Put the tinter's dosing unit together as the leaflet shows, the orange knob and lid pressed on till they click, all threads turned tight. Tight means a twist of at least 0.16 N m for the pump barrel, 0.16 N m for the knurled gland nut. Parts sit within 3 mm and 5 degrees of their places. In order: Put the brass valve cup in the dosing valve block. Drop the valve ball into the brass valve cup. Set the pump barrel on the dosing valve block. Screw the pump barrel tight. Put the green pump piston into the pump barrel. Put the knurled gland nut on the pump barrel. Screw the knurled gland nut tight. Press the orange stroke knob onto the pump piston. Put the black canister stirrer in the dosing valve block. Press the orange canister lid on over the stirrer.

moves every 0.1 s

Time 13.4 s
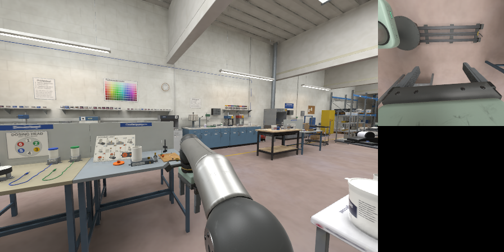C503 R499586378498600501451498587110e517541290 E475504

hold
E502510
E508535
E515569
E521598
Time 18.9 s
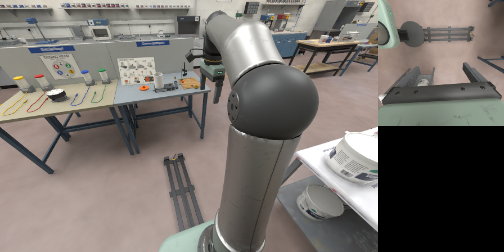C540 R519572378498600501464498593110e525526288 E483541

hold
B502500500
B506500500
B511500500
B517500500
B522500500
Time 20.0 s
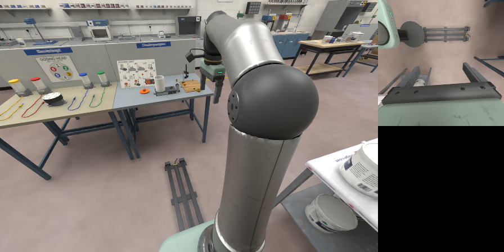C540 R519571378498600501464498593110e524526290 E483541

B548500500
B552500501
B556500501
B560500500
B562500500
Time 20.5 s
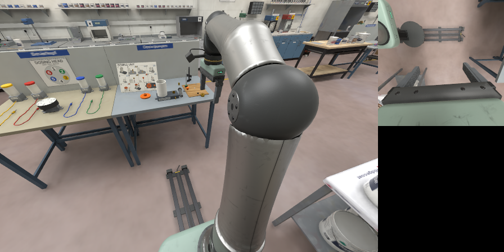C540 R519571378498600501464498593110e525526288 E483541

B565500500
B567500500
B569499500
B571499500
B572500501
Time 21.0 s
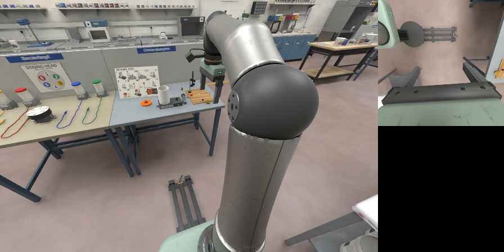C540 R519571378498600501464498593110e525526288 E483541

B573500501
B574500500
B574500500
B573500500
B573500500
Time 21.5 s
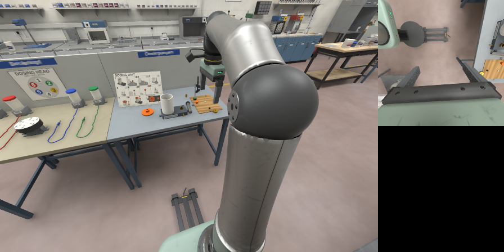C540 R520571378498600501464498593110e524526292 E483541

B572499500
B571499501
B569500501
B568500500
B565500500
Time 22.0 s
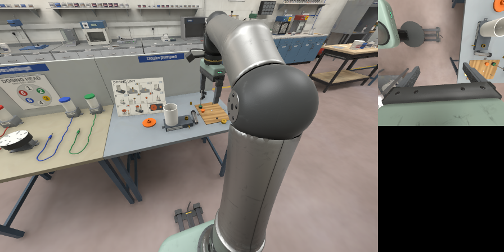C540 R520571378498600501464498593110e525526288 E483541

B563500500
B559499500
B556499500
B553500500
B550500500
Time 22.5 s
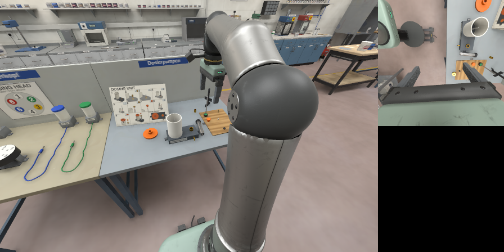C540 R520571378498600501464498593110e525526288 E483541

B545500500
B541500500
B537500500
B532500501
B527500501
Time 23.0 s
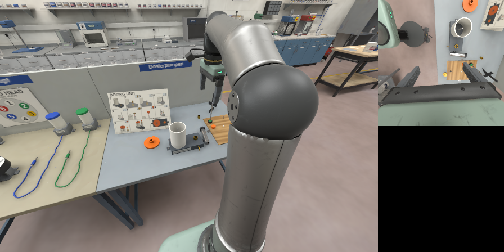C540 R520572378498600501464499593110e525526288 E483541

B522500500
B518499500
B513500500
B507501500
hold
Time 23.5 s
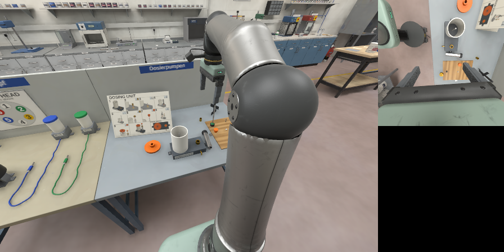C540 R520572378498600501464499593110e525526288 E483541

hold
hold
hold
hold
hold
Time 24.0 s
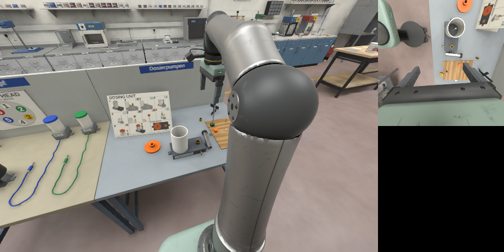C540 R519571378498600501464498593110e525526288 E483541

R500507511501499500460
R501516524502496500460
R501525538505489499460
R500530548510481498474
R500533553513475497500
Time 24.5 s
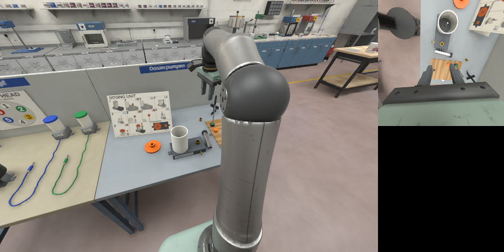C540 R520583396499599511445490583043e524529298 E483541

R501534555515472496500
R502534556515472494500
R501534556515473493500
R501536555514475492500
R502537553513478492500
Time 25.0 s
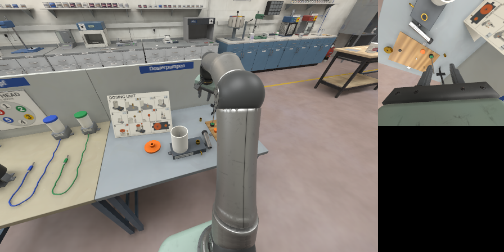C540 R520602426499594535411483543043e525536314 E483541

R501539551512480492500
R501542548511482492500
R502545544510484492500
R503548540509486492500
R503551535508488493500
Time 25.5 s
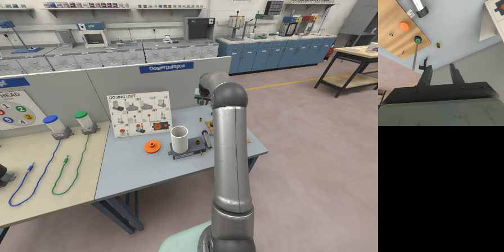C540 R521627450499587550401492511043e527550332 E483541

R503555529507490494500
R504557525506492495500
R503557522505493496500
R502552519503496497500
R502544516502498498500
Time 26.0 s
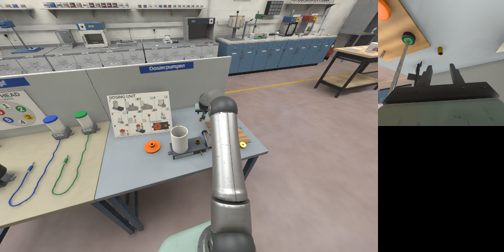C540 R523657463499583556400499499043e528568346 E483541

R500533511
R500522507
R500510504
hold
R500500500
hold
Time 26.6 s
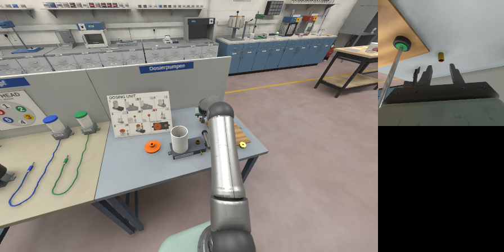C540 R523665465499582557400500498043e528576351 E483541

R500501501
R500507505
R499514510
R499518512
R500516512
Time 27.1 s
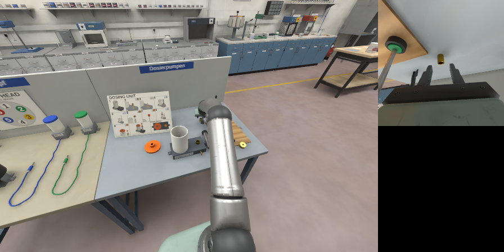C540 R523670469499582557400500498043e528583354 E483541

R500513510
R499510507
R499506504
R500503502
hold
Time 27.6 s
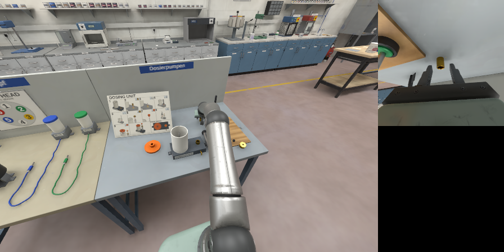C540 R523675472499582557400500498043e527590356 E483541

hold
R500500500501500500460
R500500500500500500460
R500500500500500500465
hold
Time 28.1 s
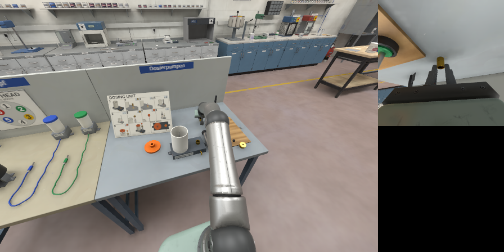C540 R523675473499582557400500498019e527590356 E483541

hold
hold
R500491498
R500482495500499500500
R498477484500498500500
R496480472499497500500
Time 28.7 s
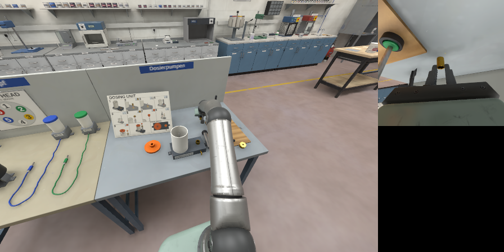C540 R523669469498582558400500497019e528582353 E483541

R493481458499494500500
R493485447499492500500
R492487441499491500500
R491488440499490500500
R491488441499490500500
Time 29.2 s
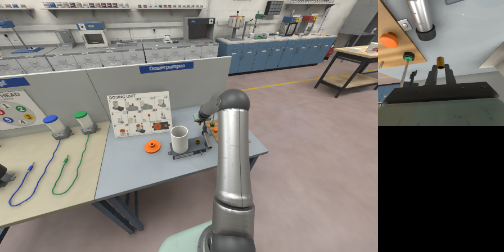C540 R519661444491582556401500484019e534556337 E483541

R492488441500491500500
R491489442500491500500
R491490444500491500500
R493494452499493500500
R495499461499495501500
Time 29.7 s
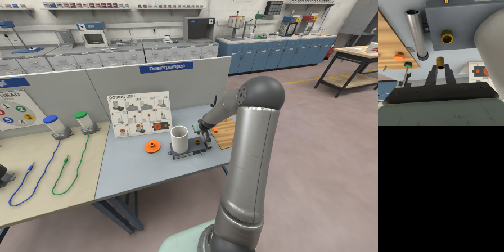C540 R514655411482582554405501468019e541541319 E483541

R496504473500497501500
R498508483
R498509492500499500500
R500508497
R501505499
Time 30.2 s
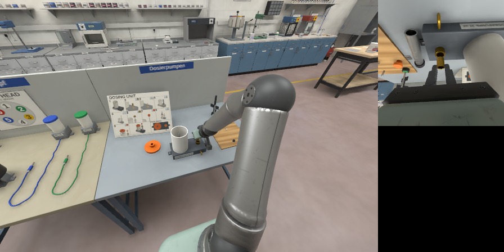C540 R513658402479582554407500464019e543539316 E483541

hold
R500500500
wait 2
R500501500
R499503500
R499505500
R500506500
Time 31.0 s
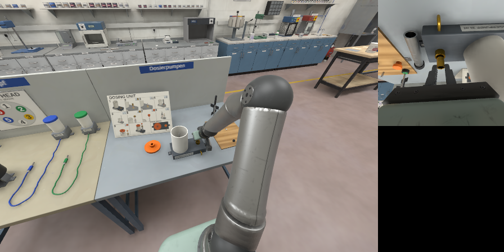C540 R513660402479582554407500464019e542540318 E483541

R500507500
R500509500
R500509500
R500509500
hold
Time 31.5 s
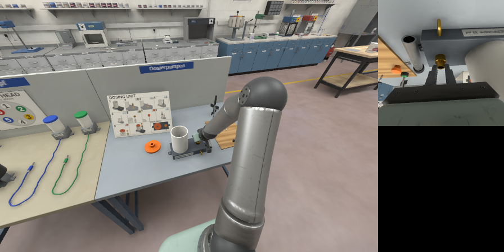C540 R513664402479582554407500464019e542542321 E483541

R500502500
hold
hold
R500500500500500500517
hold
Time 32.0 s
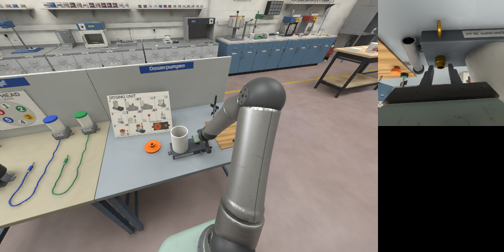C540 R513665402479582554407500464036e542543321 E483541

hold
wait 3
R502491498
R505483496500500500503
R512482500499502500500
R520487508499504500500
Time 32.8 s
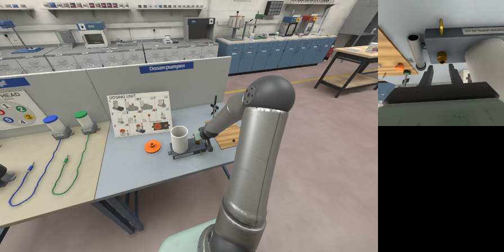C540 R515660401480582554406500465039e544540317 E483541

R531493517499508500500
R542498524498513500500
R547501529497515500500
R550503531498516499500
R551503531499518499500
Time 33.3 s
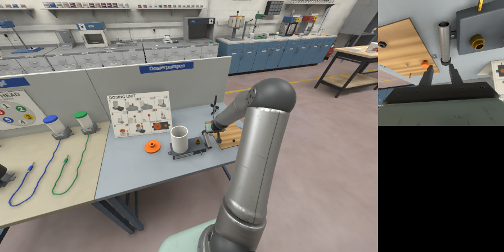C540 R538658414493584554401499488039e546543321 E483541

R550503532499518499500
R550504532500517499500
R548506530500516499500
R540510526500513500500
R530514522501510500500
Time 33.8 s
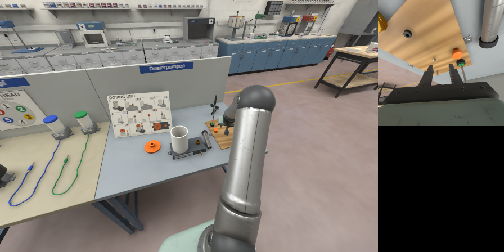C540 R564661431509585552402500518039e545553332 E483541

R519515515501506499500
R509514509
R504508504
hold
hold
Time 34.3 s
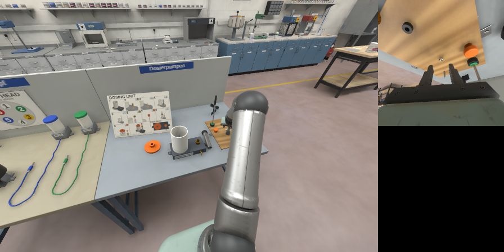C540 R569667436513584552403500523039e546559338 E483541

hold
R500508505500501500500
R501516509
R502520512
R503517511
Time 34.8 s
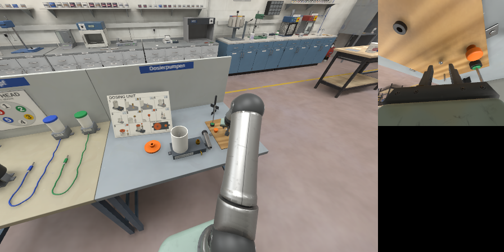C540 R570671438513584552403500524039e546564341 E483541

R502514509
R501511507
R501506504
R501502502
hold
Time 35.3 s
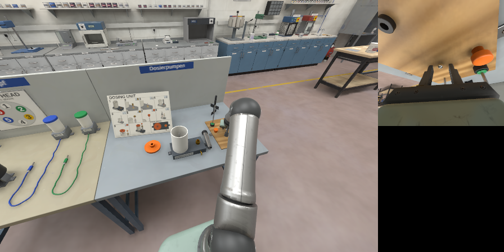C540 R571677442513584552403500524039e547569345 E483541

R500501500
R500500500500500500461
R500500500
hold
hold
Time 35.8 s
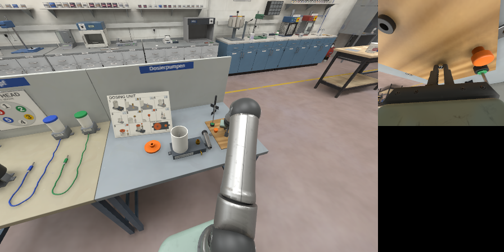C540 R571677442513584552403500524012e547569345 E483541

hold
hold
R498491499
R495482497500499500500
R487478491499495500500
R477479484498490500500
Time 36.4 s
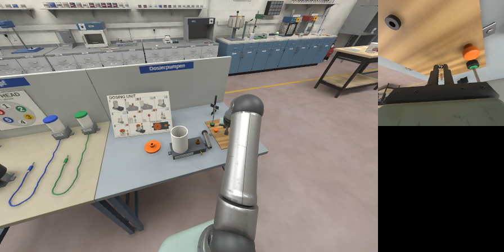C540 R566670439511585552402501519012e546564341 E483541

R464481475498485500500
R454484468497479501500
R450486466498476501500
R449487466499476501500
R448487465499476501500
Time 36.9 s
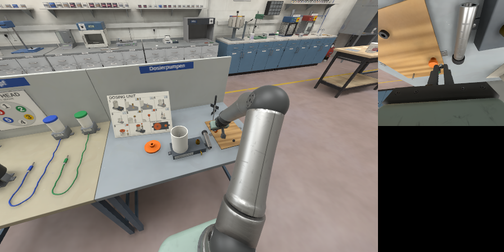C540 R541662422490586550402500479012e551550328 E483541

R449487465500475501500
R451488466501476501500e521492479
R454490468502479502500e519495483
R461495474502484502500
R469500479501489501500
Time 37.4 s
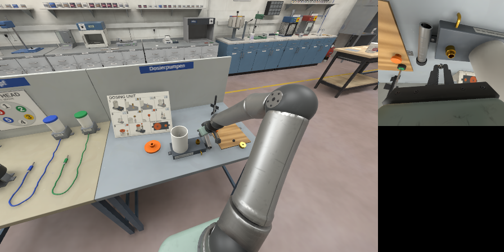C540 R519657406472585545416500446012e558545318 E483541

R479507486500494501500
R488510492500497501500
R495510497
R499508499
R500506500
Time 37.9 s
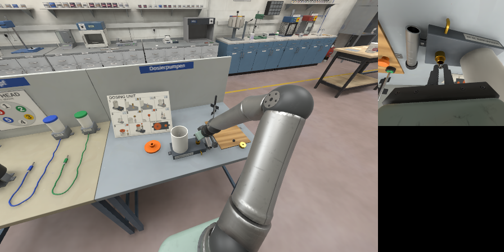C540 R513662402468584543419500441012e558546320 E483541

R500505500
R500503500
hold
hold
R500500500501500500512
hold
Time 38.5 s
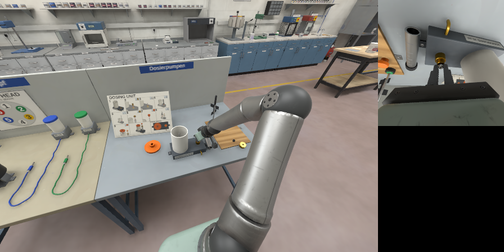C540 R512663402468584544419500441012e558547320 E483541

hold
hold
hold
hold
R502492501501495497521
R504485502503488493500
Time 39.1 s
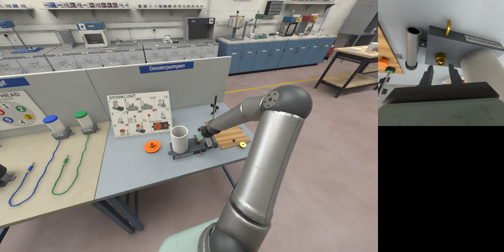C540 R513662402468584544420501441038e558546320 E483541

R508486502506476488500
R512491504509465483500
R515495505510460481500
R515498505511459481500
R516500505511459482500
